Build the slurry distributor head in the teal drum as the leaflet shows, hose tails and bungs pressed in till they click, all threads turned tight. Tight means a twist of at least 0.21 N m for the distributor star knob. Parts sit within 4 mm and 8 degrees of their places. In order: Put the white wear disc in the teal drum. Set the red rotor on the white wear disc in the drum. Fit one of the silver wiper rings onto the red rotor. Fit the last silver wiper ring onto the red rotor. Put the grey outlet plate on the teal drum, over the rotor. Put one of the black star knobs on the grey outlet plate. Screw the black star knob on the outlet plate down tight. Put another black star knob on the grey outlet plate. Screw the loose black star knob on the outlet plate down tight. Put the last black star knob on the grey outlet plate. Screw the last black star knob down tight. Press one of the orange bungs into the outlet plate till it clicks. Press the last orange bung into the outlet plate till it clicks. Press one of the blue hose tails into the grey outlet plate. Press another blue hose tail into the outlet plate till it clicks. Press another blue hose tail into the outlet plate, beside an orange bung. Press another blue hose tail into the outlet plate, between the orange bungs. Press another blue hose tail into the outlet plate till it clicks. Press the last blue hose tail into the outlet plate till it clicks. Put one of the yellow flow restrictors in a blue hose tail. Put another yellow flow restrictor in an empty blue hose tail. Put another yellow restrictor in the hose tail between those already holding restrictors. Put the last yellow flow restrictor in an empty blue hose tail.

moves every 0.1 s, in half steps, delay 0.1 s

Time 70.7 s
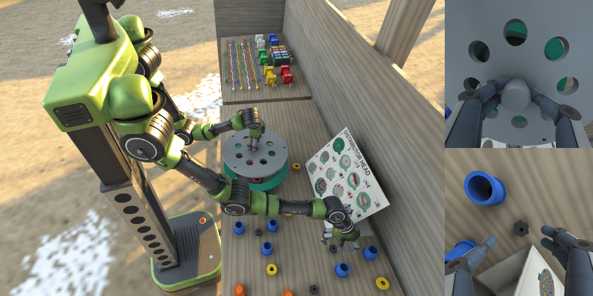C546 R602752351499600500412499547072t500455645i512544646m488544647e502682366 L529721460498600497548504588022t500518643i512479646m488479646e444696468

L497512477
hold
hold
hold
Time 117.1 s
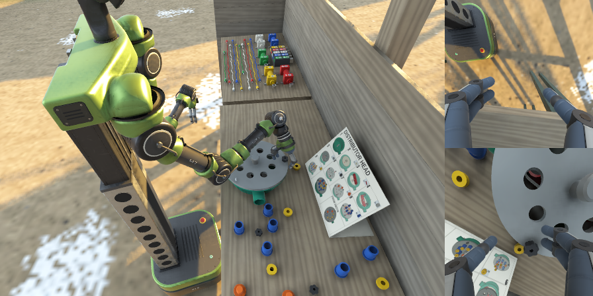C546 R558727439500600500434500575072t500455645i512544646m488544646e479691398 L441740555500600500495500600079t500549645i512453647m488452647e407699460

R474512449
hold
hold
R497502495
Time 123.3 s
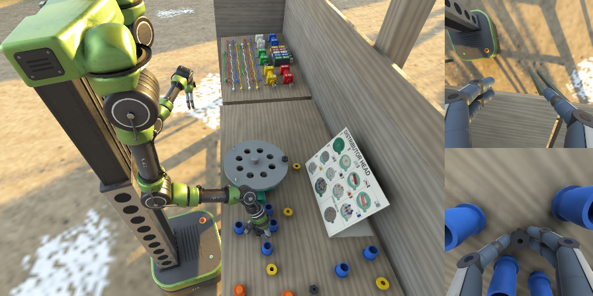C546 R526761370500600500427500569028t500478646i512523647m488523647e434673370 L441712555500600500495500600079t500549645i512453647m488452647e407671460

Rt500536478i500470486m500470486
Rt500536478i500470486m500469485
Ri500469485m500467484
Rt500533481i500468485
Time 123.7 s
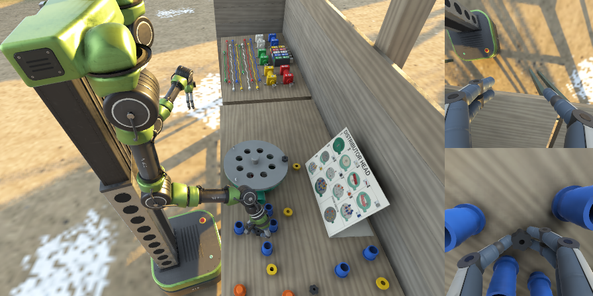C546 R526761370500600500427500569021t500483643i512521646m488522646e434673370 L441712555500600500495500600079t500549645i512453647m488452647e407671460

R498488500
R498468500502498500500
R494442509502496500500
R489414524502492500500
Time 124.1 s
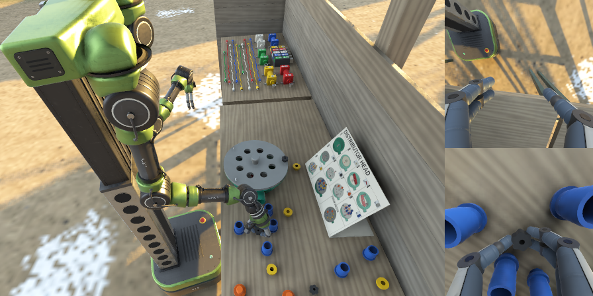C546 R525758371500600500427500568021t500483643i512521646m488522646e432672369 L441712555500600500495500600079t500549645i512453647m488452647e407671460

R480400553502488502500
R468398583503486503500
R460406608503484505500
R453418623503484505500
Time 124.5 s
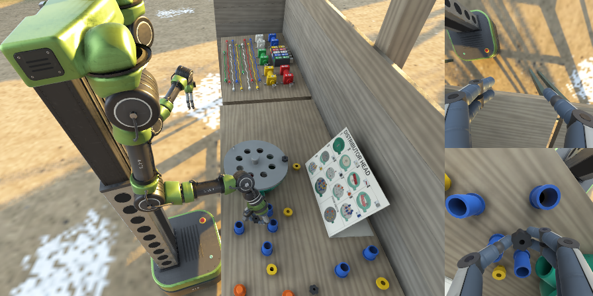C546 R521742382499600501422499563021t500483643i512521646m488522646e428671366 L441712555500600500495500600079t500549645i512453647m488452647e407671460

R451430633503484505500
R447442640503484503500
R446454644503484503500
R446466644502484502500
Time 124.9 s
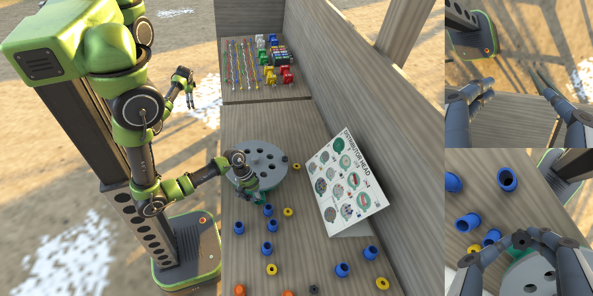C546 R515732400498600502417497556021t500483643i512521646m488522646e430671362 L441712555500600500495500600079t500549645i512453647m488452647e407671460

R450476637502484502500t500532482m500466484
R455486623502486500500
R462498600502488500500
R473508570
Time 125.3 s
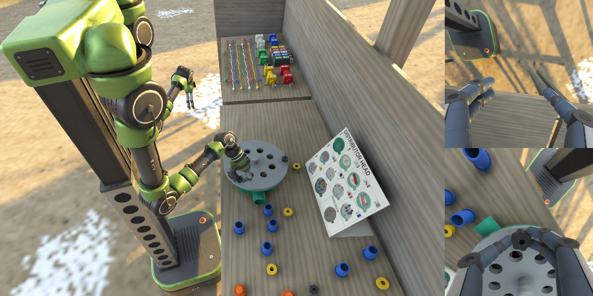C546 R507729422497600502413497549021t500483643i512521646m488522646e438673362 L441712555500600500495500600079t500549645i512453647m488452647e407671460

R483514541
hold
hold
hold
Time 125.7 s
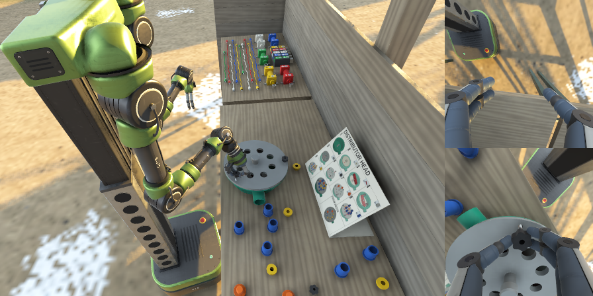C546 R504730429497600502412496547021t500483643i512521646m488522646e441673365 L441712555500600500495500600079t500549645i512453647m488452647e407671460

R498500500
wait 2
R497502495502500502500
R495506493
R494508489502500502500
R494508489502500502500
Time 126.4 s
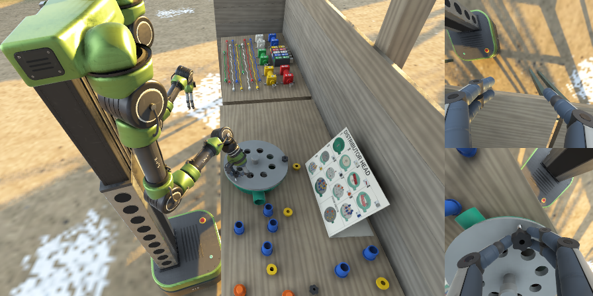C546 R504731429496600503412495547021t500483643i512521646m488522646e441673365 L441712555500600500495500600079t500549645i512453647m488452647e407671460

R494510489
R495512493
R497514495t500531483i500468484m500466483
R498514498
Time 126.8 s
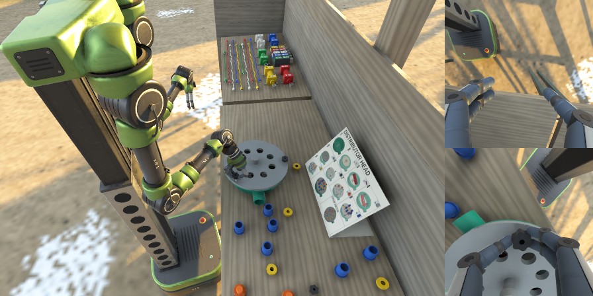C546 R503733427495600503412494547021t500483643i512521646m488522646e440673364 L441712555500600500495500600079t500549645i512453647m488452647e407671460

R498514498
R498514500
R498512500
hold
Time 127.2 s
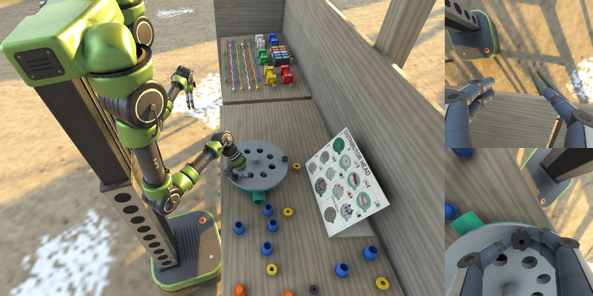C546 R503735427495600503412494547021t500483643i512520646m488521646e440673364 L441712555500600500495500600079t500549645i512453647m488452647e407671460

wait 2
Rt500522490i500481492m500480492
Rt500509497i500491497m500491497
Rt500499500i500501500m500501500
Rt500498500i500502500m500502500
Rt500497500i500503500m500503500
Rt500497500i500503500m500504500
